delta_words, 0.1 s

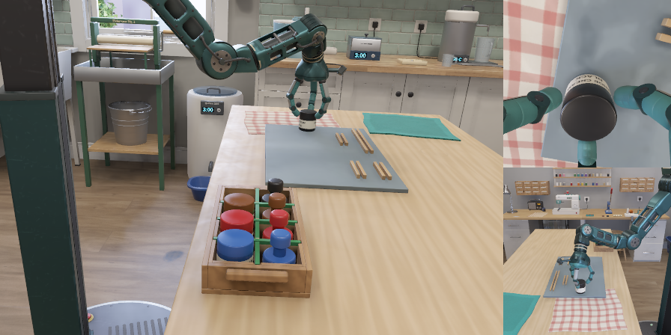R 180 304 1284, 0 100 0, -30 0 -95, 53, tips 0 -34 152, 31 18 152, -30 17 153. Base. Camera 1251, 2 35 93, 100 -4 0

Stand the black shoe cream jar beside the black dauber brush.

R right 0 close 9t500505500i495498500m505497500
